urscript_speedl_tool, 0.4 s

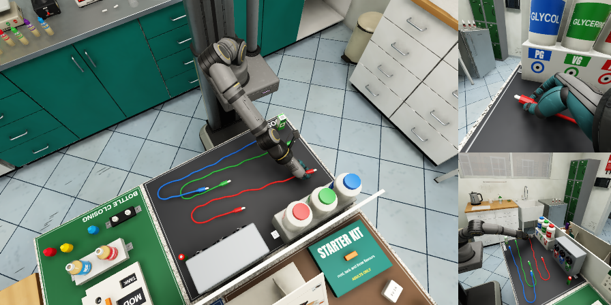R 236 879 349, 60 79 16, 28 -2 -96, 3, tips 15 28 104, 13 50 105, 6 37 55. Base. Camera 899, -6 89 45, 100 6 0

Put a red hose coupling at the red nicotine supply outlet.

speedl(in_tool([-0.001, 0.017, -0.098, -0.28, 0.04, 0.58]), a=5)
rq_move(255)
set_thumb([-0.005, -0.035, 0.021])
set_index([-0.008, 0.033, 0.019])
set_middle([0.000, 0.003, -0.005])
set_base([0.000, 0.000, 0.000])
